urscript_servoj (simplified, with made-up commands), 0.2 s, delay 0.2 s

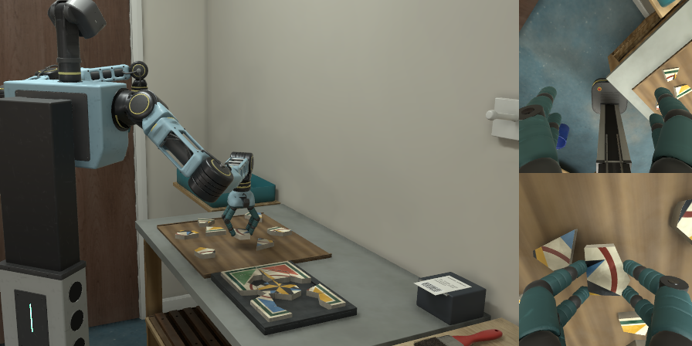R joints -28 50 17 117 -128 90 67, 323 -418 63, 2 1 -100, -55 84 0, 39, tips 19 -28 130, 19 28 131, -19 28 131, -19 -28 131. L joints 99 20 -87 79 -82 98 -30, 511 54 327, 0 0 -100, 0 -100 0, 112, tips 19 66 131, 19 -66 131, -19 -66 131, -19 66 131. Torso joints 830. Base. Camera -1296 -1050 636, 92 32 -22, 34 -94 2
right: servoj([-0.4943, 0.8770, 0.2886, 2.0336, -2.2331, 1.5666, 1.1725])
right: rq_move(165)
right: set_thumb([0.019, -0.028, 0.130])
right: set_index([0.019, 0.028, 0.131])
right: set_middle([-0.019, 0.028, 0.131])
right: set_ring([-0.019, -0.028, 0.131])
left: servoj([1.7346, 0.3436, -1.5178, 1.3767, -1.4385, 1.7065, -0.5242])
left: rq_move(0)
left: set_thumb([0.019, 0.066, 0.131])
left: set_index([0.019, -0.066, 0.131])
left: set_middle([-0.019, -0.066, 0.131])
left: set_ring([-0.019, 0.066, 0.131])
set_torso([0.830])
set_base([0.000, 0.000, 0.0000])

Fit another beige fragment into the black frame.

right: servoj([-0.8898, 0.5425, 0.7860, 2.1068, -2.2468, 1.5700, 1.1966])
right: rq_move(199)
right: set_thumb([0.019, -0.019, 0.128])
right: set_index([0.019, 0.012, 0.126])
right: set_middle([-0.019, 0.011, 0.126])
right: set_ring([-0.019, -0.012, 0.126])
left: servoj([1.7347, 0.3424, -1.5185, 1.3741, -1.4398, 1.7061, -0.5259])
set_base([0.000, 0.000, 0.0003])
